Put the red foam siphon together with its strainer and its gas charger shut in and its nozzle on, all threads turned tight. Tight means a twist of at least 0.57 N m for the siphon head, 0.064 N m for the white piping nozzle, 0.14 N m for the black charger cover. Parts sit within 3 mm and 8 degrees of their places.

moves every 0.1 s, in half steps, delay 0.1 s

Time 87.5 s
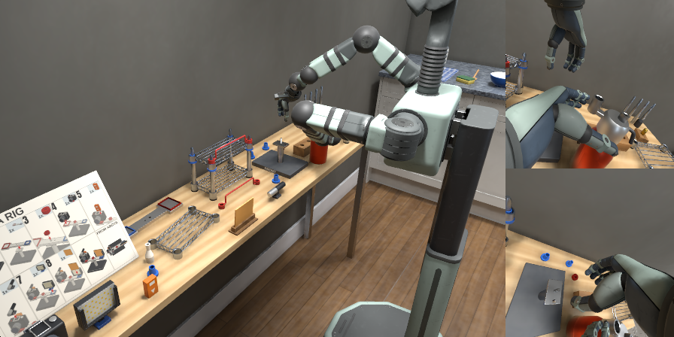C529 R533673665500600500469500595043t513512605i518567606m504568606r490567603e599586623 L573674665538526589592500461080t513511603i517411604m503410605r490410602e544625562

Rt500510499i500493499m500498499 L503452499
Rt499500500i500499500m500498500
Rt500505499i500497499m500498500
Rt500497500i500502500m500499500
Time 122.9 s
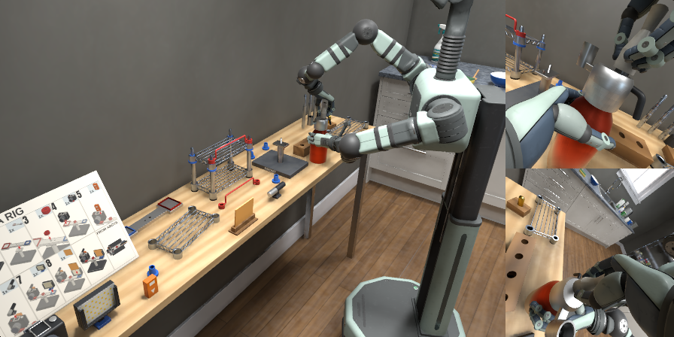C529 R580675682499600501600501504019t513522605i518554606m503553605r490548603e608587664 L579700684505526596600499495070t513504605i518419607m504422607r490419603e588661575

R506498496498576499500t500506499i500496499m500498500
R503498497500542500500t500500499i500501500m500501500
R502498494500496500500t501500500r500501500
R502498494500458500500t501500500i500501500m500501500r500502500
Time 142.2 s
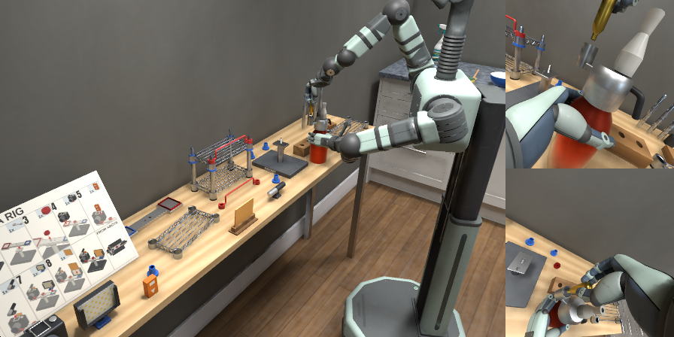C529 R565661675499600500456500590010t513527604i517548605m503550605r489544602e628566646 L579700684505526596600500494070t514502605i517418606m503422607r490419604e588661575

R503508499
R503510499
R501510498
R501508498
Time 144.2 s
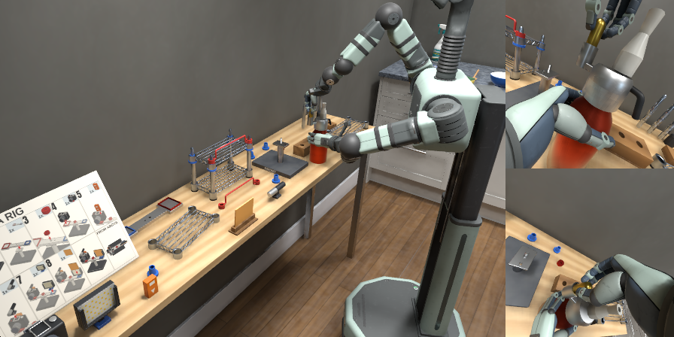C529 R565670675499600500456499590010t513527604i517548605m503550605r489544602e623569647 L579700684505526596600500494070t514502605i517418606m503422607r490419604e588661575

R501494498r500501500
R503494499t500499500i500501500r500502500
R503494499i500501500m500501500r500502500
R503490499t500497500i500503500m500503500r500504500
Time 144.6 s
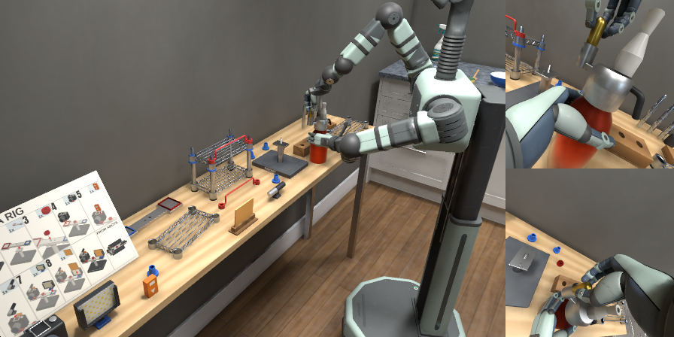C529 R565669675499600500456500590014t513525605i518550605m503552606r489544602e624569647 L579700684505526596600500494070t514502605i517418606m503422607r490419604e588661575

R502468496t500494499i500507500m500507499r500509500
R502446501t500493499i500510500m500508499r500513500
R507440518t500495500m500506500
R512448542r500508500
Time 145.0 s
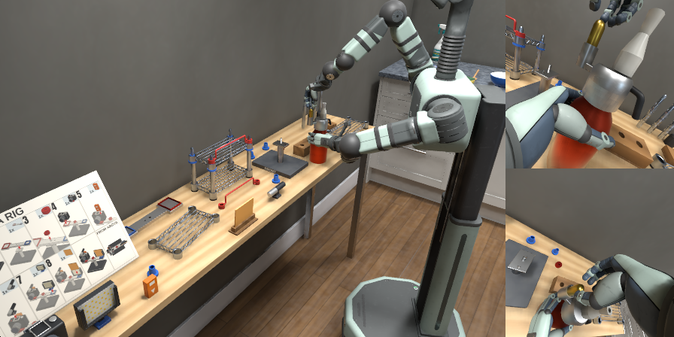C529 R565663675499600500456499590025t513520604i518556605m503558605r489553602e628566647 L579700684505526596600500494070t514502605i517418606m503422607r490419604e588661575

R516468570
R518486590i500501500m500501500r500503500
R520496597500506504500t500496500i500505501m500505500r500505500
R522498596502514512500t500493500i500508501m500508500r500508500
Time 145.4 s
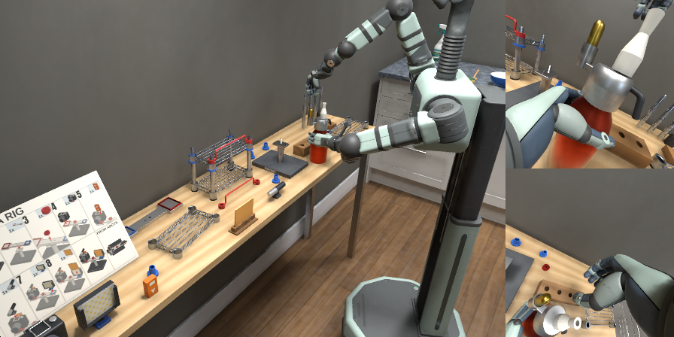C529 R568655692499600500457500590031t513517605i518561605m503561605r489561602e634562657 L579700684505526596600500494070t514502605i517418606m503422607r490419604e588661575

R527502596503520519500t500490500i500510500m500510500r500510500
R530510593503524523500t500489500i500511500m500511500r500511500
R533520590502528525500t500488500i500511500m500511500r500511500
R537526587502528525500t500488500i500511500m500511500r500511500
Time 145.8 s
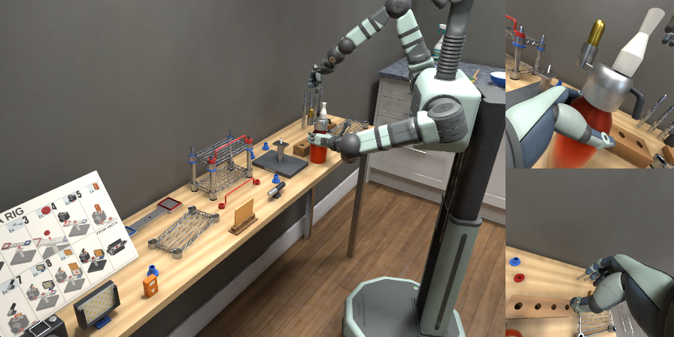C529 R573657712485599503472493596055t512506605i518573606m503573605r489573602e636563669 L579700684505526596600500494070t514502605i517418606m503422607r490419604e588661575

R538534584502526525500t500488500i500509500m500511500r500509500
R540540580502526525500t500489498i500510498m500511499r500509500
R543542579502528525500m500508500
R543544577503528523500r500506500
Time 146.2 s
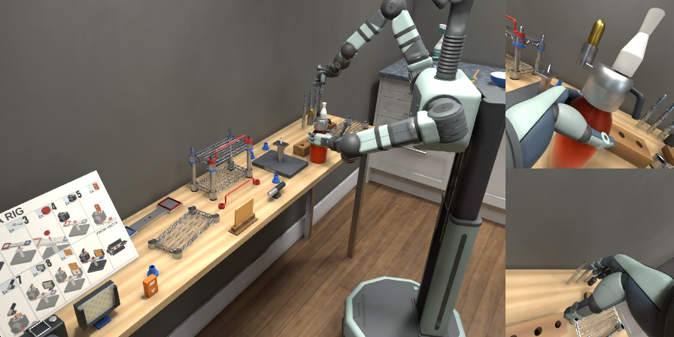C529 R581665731469595509493488599081t512492604i518586605m503587605r489586602e635568682 L579700684505526596600500494070t514502605i517418606m503422607r490419604e588661575

R542546576503528523500
R540546575502526525500i500501500
R540546575502526525500
R540548575501526524500
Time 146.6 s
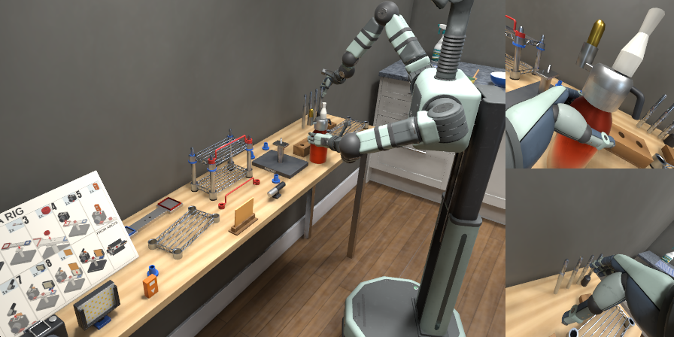C529 R589674746457589517513487598081t512489603i518589604m503590605r489590602e634575692 L579700684505526596600500494070t514502605i517418606m503422607r490419604e588661575

R537550572501528524500
R535554567502528525500 Lt498464499i499514502m501515498r501509501
R529556560502528525500
R525556554502526525500
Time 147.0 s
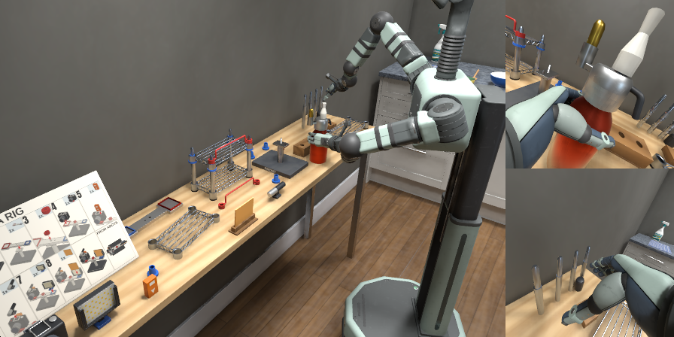C529 R597686764445578530537491592081t512489603i518589604m503590605r489590602e634591707 L579700684505526596600500494070t514502605i517418606m503422607r490419604e588661575

R522558551502526525500
R521560548501526522500
R521560548502524520500
R520560545502518516500
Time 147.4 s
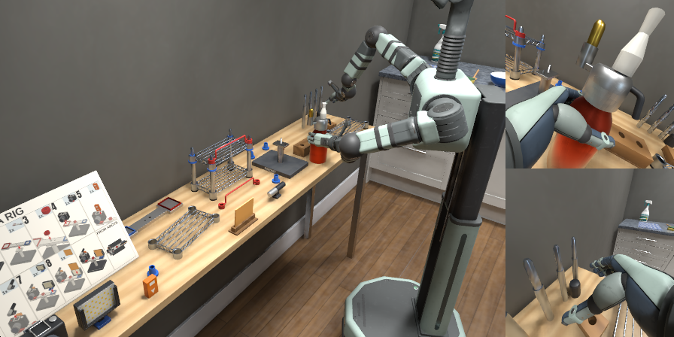C529 R602699776440568542555498583081t512489603i518589604m503590605r489590602e634607715 L579700684505526596600500495070t513502605i517418606m503421607r490419604e588661575

R519556543501510509500
R515546537
R509524519
R505506504
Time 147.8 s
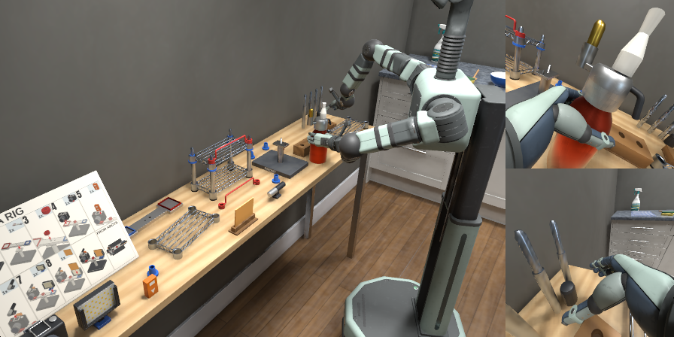C529 R605710785439564547561500579081t512489603i518589604m503590605r489590602e634618717 L579700684505526596600500494070t513502605i517418606m503421607r490419604e588661575

hold
hold
hold
Ri499500500m500494500r500498500
Ri497500500m500474496r500483501
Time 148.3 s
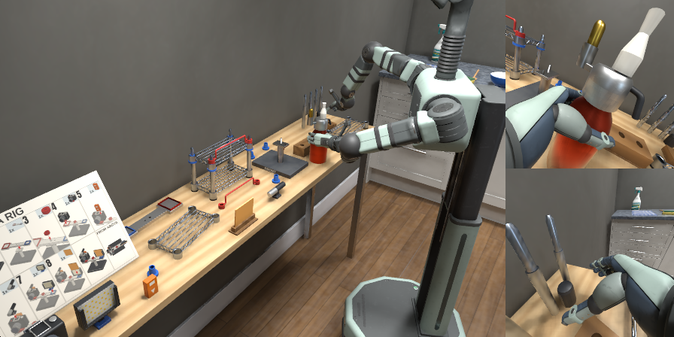C529 R605711785439564546561500580081t512489603i518589604m503590605r489590602e634618717 L579700684505526596600500494070t513502605i517418606m503421607r490419604e588661575

Ri496500500m501454479r501457490
Ri496499500m502456465r502447465
Rm503474463r502464457
Ri499500500r502486468
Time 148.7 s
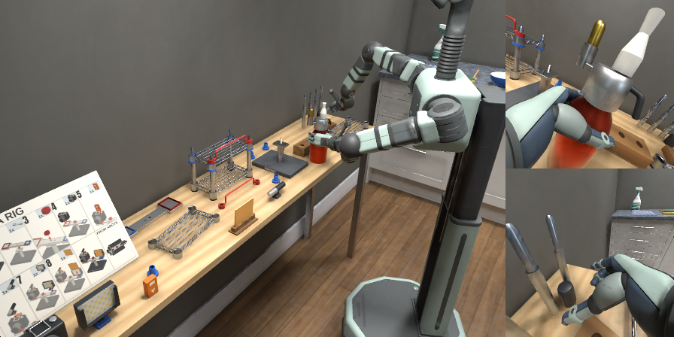C529 R605711785439564546561500580063t512489603i513589604m504541579r491538581e634618717 L579700684505526596600500494070t513502605i517418606m503421607r490419604e588661575

hold
Rm500500497r500499494
R501498498t500507502i500498501r500501496
R497502501t500511502i500495502
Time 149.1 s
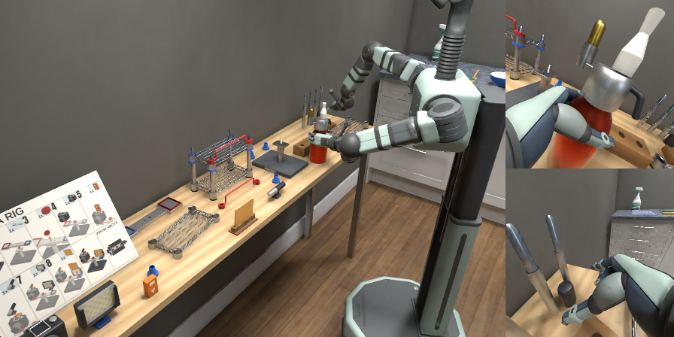C529 R605711785439564546561500580061t512489603i513589604m505537563r492533558e634618717 L579700684505526596600500494070t513502605i517418606m503421607r490419604e588661575

R491508505t500513501i500492501
R489512506t500512500i500490501
R489512506t500510500i500490500
R489512506t500505500
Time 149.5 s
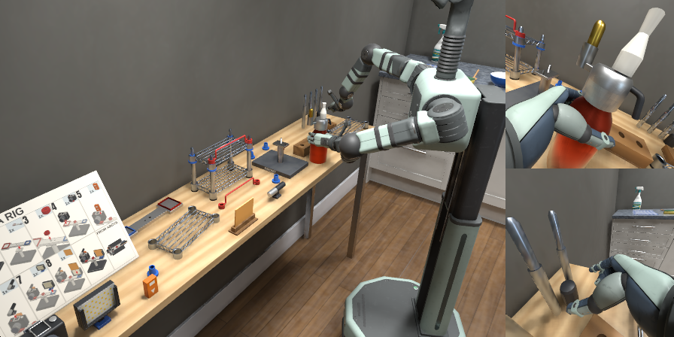C529 R604713787439564546560500580043t513503605i513580606m505537563r492534556e633621717 L579700684505526596600500494070t513502605i517418606m503421607r490419604e588661575

R491512507t500505500i500494499
R491510507i500497500
R491508507i500496500
R491508505t500501500i500498500
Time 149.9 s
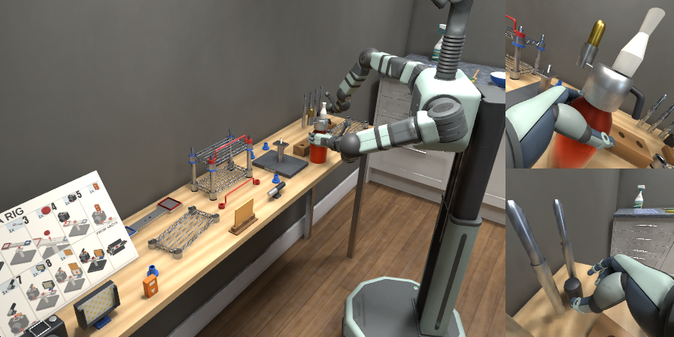C529 R601716789439564546561500580032t513509605i513572605m505537563r492534556e631625716 L579700684505526596600500494070t513502605i517418606m503421607r490419604e588661575

R492506503t500505500i500494500m500500498r500500498
R492506503t500501500i500498500m500499500r500500499
R492506503t500502500i500497500
R495506502t500498500i500501500m500500501r500500501
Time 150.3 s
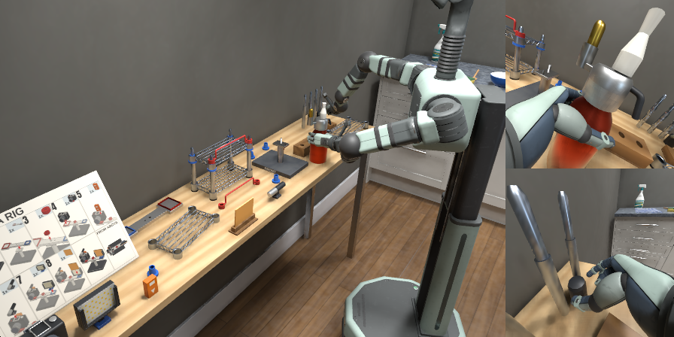C529 R599718791439564546560500580027t513512605i513567606m505536562r492534555e629629716 L579700684505526596600500494070t513502605i517418606m503421607r490419604e588661575

R495504502
R497502501
hold
hold
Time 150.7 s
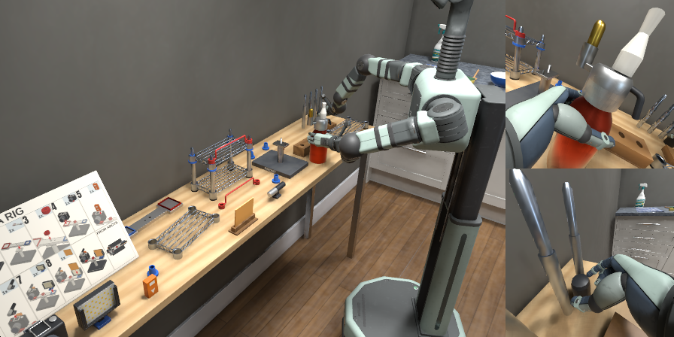C529 R597719791439564546560500580029t512511605i513568606m505537563r492534556e629631715 L579700684505526596600500494070t513502605i517418606m503421607r490419604e588661575

hold
hold
hold
R503494499
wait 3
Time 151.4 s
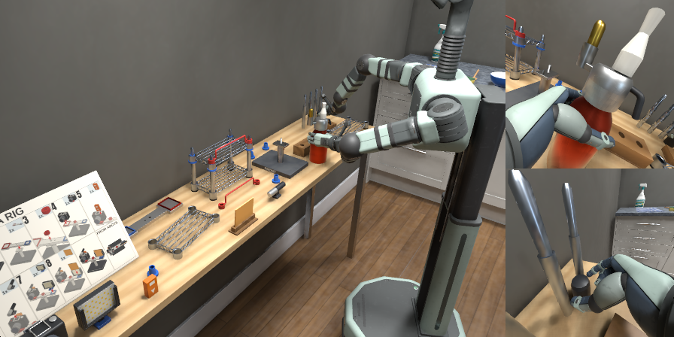C529 R598719792439564546560500580029t512511605i513568606m505537563r492534556e629631715 L579700684505526596600500494070t513502605i517418606m503421607r490419604e588661575

R501498498t500504500i500497500
R500498500t500505500i500495500
Rt500505500i500495500
Rt500505500i500495500
Rt500504500i500494500
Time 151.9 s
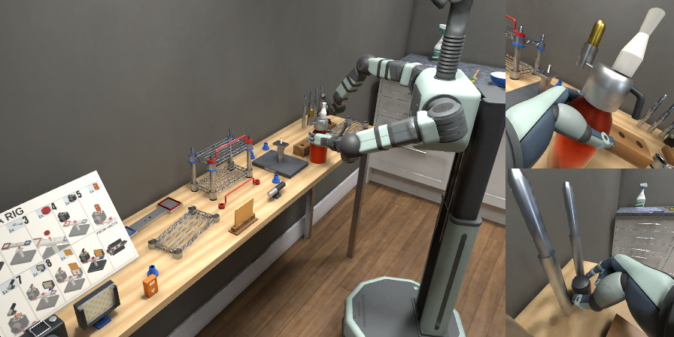C529 R597719792439564546560500580022t513515605i513563606m505537563r492534556e629631715 L579700684505526596600500494070t513502605i517418606m503421607r490419604e588661575

Rt500504500i500494500
Rt500505500i500496500
Rt500504499i500496499m500500499
Rt501508498i501492498m500500497r500500498
Rt501510497i501489497
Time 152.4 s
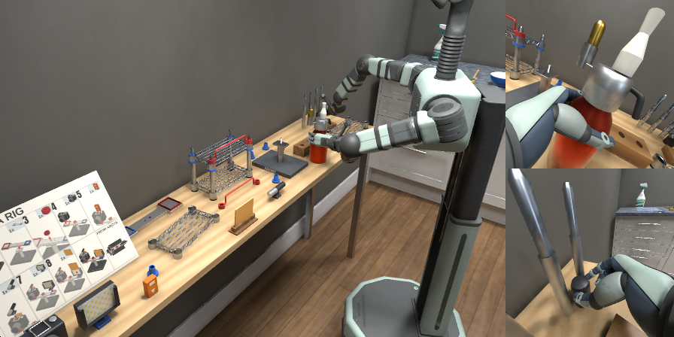C529 R597719792439564546560500580017t513518605i513559606m505537562r492534556e629631715 L579700684505526596600500494070t513502605i517418606m503421607r490419604e588661575

Rt501511498m500500497r500500497
Rt501512497i501489497m500500497
R503494497r500500498
R506492496i501489497m500500497r500500498
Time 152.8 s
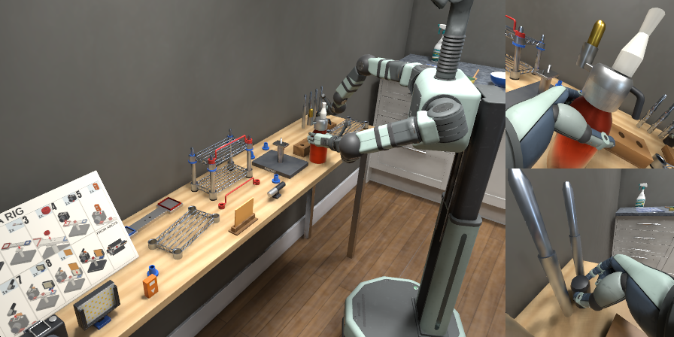C529 R597719792439564546560500580016t513519604i513558605m505537559r492534553e629631715 L579700684505526596600500494070t513502605i517418606m503421607r490419604e588661575

R515490489i502488497r500500498
R529492484m500500497r500500498
R540494487r500500498
R545496495
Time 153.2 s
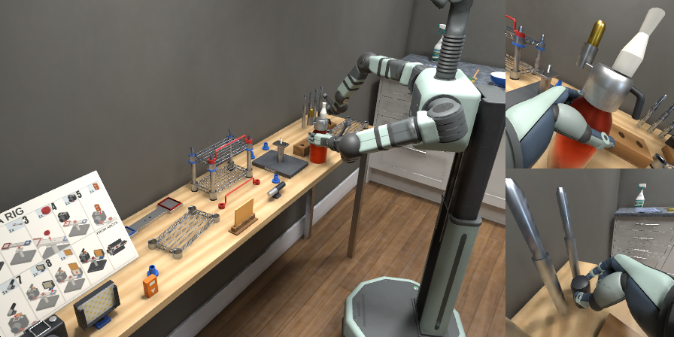C529 R600718790439564546561500580016t513519604i513558605m505537556r492534550e630628716 L579700684505526596600500494070t513502605i517418606m503421607r490419604e588661575

R549498503t500512498m500501498r500501498
R545498506
R533502505
R515506500
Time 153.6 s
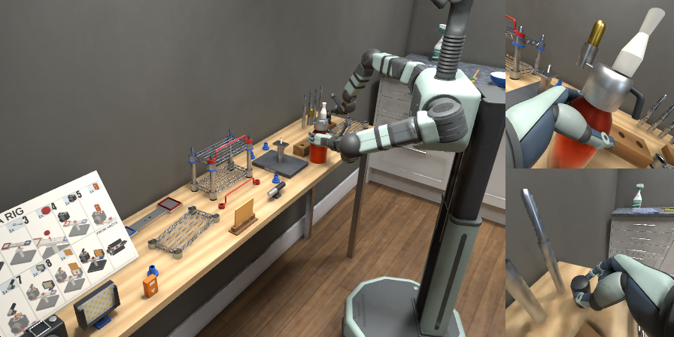C529 R610718791439564546561500580017t512519604i513558605m505538553r492535548e635626719 L579700684505526596600500494070t513502605i517418606m503421607r490419604e588661575

R505504498r499501499
hold
hold
hold
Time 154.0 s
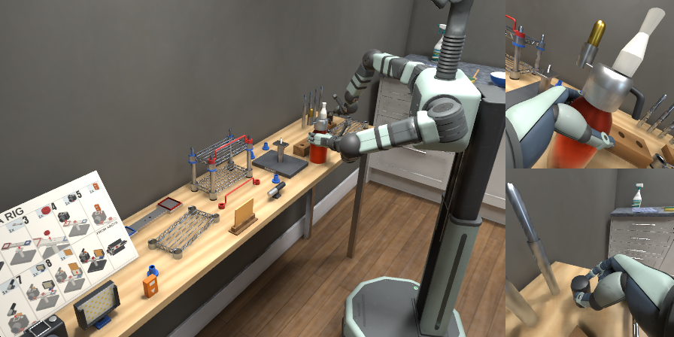C529 R612719791439564546560500580017t512519605i513558605m505538553r491536547e636627719 L579700684505526596600500494070t513502605i517418606m503421607r490419604e588661575

hold
Rt501506499i501494499
R503500497t499500500i500499500
Rt500499500i500501500
R501498498
